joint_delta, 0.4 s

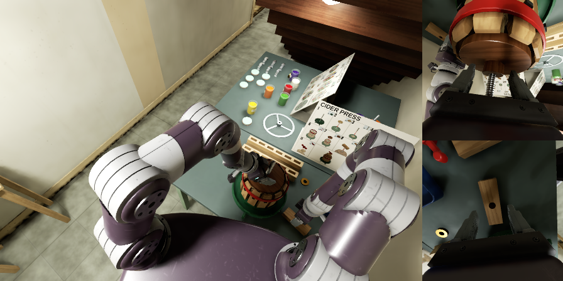R joints 28 60 32 101 0 -12 -80, 300 -314 69, -1 0 -100, -79 61 1, 64. L joints -33 22 63 78 -54 -30 22, 395 -138 240, 23 -63 -74, 93 36 -2, 74. Torso joints 882. Base. Camera 13 11 967, 56 11 -82, 19 -98 0

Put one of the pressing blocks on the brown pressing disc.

R510560500446502494488500 L560381509616476489491500 B500500500
